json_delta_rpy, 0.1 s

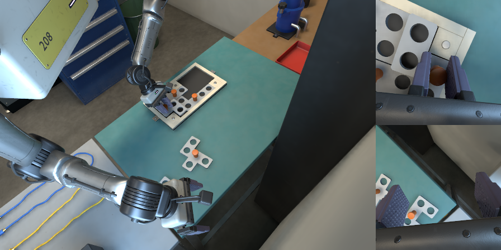R 346 -233 209, 55 15 -82, 26 -97 0, 94. L 152 181 56, 48 -18 -86, -42 -91 -4, 23. Base. Camera 420 -378 820, -18 52 -83, 98 14 -12

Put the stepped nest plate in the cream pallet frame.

{"left": {"position": {"x": 0.6, "y": 0.7, "z": -1.4}, "rotation": {"roll": -0.1, "pitch": 0.0, "yaw": -0.5}, "grip": 0.00}}
